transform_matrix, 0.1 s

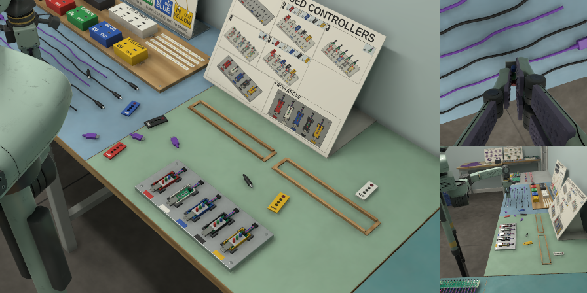R 674 311 63, 0 0 -100, -72 -69 0, 5. Base. Camera -309 -611 1006, 66 28 -69, 39 -92 0
matrix: 0.693 -0.721 0.001 0.674 -0.721 -0.693 0.005 0.311 -0.003 -0.004 -1.000 0.063; gripper: 0.005
base: 0.000 0.000 0.000

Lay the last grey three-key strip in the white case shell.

matrix: 0.724 -0.690 0.004 0.652 -0.690 -0.724 -0.003 0.259 0.005 -0.001 -1.000 0.065; gripper: 0.000
